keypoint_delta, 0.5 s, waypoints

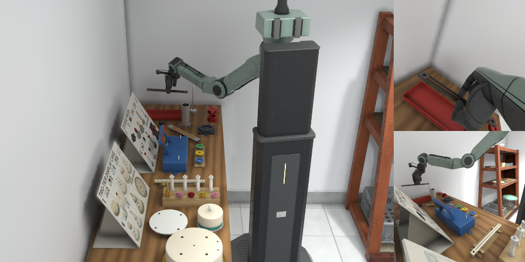R -171 1202 2703, -14 99 4, -8 -5 100, 2, tips 22 41 128, 24 71 131, 8 54 76, -14 52 68. Base. Camera 1388, 0 48 88, 100 0 0

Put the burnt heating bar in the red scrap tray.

R487505532497499497501501488t501510495i502490494m500500500r500500500 B500500500
